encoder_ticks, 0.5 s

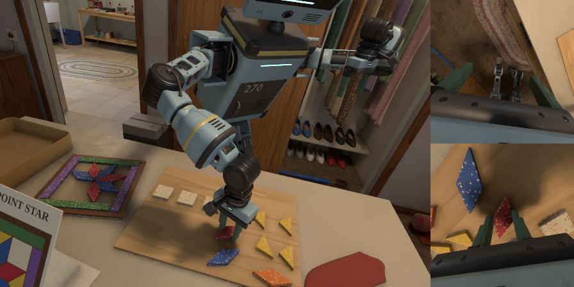R joints 115 57 -113 82 -87 67 96, 533 -425 807, 0 -1 -100, -95 -32 0, 37. L joints 122 36 -66 114 107 -113 83, 406 149 1112, 0 0 -100, 0 -100 0, 110. Torso joints 418. Base. Camera 859 -741 1362, -69 49 -53, 52 85 11
3351,2696,766,2985,1052,2810,3143,37,3431,2454,1300,3348,3264,766,2994,110,418,0,0,2048

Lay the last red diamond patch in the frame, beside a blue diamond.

3384,2750,774,3037,1045,2844,3146,34,3431,2453,1300,3349,3264,766,2995,110,418,0,0,2048
